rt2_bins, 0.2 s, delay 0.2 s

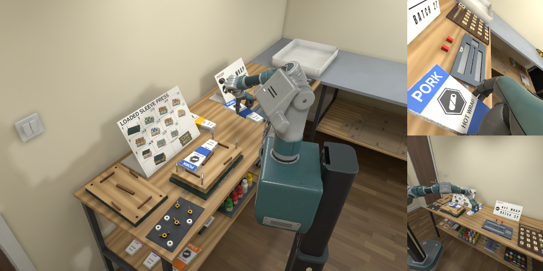R 249 -734 146, 0 0 -100, -57 -82 0, 66, tips 15 7 124, 24 88 125, 7 87 125, -10 41 57, -22 41 52. Base. Camera 112 685 1062, 19 -77 -61, -97 -24 0

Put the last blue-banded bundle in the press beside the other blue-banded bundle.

0 134 164 134 128 128 107 120 128 128 128 128 128 128 128 128 128 128 128 128 128 128 128 128 128 128
